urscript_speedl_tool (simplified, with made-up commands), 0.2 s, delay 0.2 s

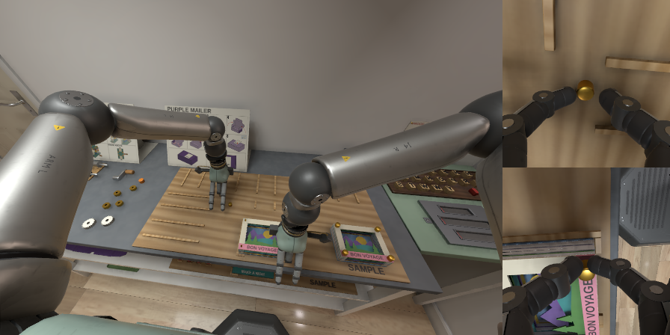R 106 535 202, 1 100 0, -11 1 -99, 3, tips 0 -12 143, 23 78 145, 0 9 144, -23 84 143. L -122 572 466, 1 100 -1, 11 1 99, 19, tips 0 20 144, 23 -102 130, 0 -16 145, -23 -101 130. Base. Camera 605, 0 69 73, 100 0 0

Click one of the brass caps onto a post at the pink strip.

right: speedl(in_tool([-0.003, 0.000, 0.000, 0.00, 0.00, 0.00]), a=5)
right: rq_move(255)
right: set_thumb([0.000, 0.001, 0.005])
right: set_index([0.000, 0.000, 0.000])
right: set_middle([0.000, 0.000, 0.000])
right: set_ring([0.000, 0.000, 0.000])
left: speedl(in_tool([0.005, 0.000, 0.009, 0.00, 0.00, 0.00]), a=5)
left: rq_move(202)
left: set_thumb([0.000, 0.000, 0.000])
left: set_index([0.000, 0.000, 0.000])
left: set_middle([0.000, 0.000, 0.000])
left: set_ring([0.000, 0.000, 0.000])
set_base([0.000, 0.000, 0.00])
